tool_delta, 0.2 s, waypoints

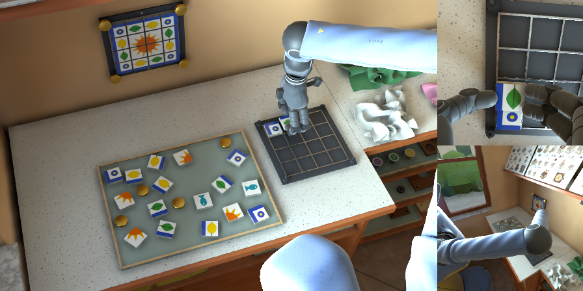R 225 1328 1053, 1 100 -1, 31 -2 -95, 36, tips 0 -30 159, 15 29 160, -15 29 160. Base. Camera 1358, 1 81 59, 100 -1 0

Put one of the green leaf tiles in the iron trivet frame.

R500500509500500500486t500507497i500495498m500494498 B500500500
